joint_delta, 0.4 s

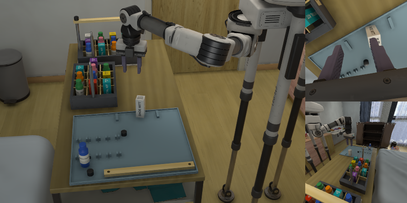R joints -60 109 82 114 -110 -89 -129, 673 2 194, 1 0 -100, -96 28 -1, 46. Torso joints 630. Base. Camera 747 1297 959, -10 -81 -58, -99 12 0

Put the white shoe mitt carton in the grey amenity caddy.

R412456545567561533534500 B500500500
